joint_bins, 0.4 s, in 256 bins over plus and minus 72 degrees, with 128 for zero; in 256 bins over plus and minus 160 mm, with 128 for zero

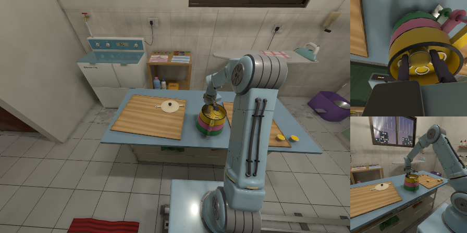R joints 3 33 5 98 -19 57 -38, 584 3 144, 0 0 -100, 45 -90 0, 40. Torso joints 468. Base. Camera 19 188 675, 67 3 -74, 4 -100 0

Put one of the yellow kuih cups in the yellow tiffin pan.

128 129 128 129 129 126 129 135 128 128 128 128
